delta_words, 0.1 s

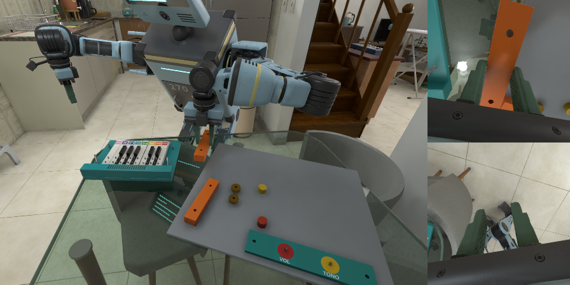R -547 343 815, 0 100 1, -61 0 79, 32. L -20 384 593, 1 100 1, 98 -1 -19, 31. Base. Camera 479, 1 55 83, 100 -2 0

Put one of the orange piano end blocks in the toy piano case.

R right 0 L left 48 up 1 away 5 ccw 4 tipleft 1 close 10 B500500500
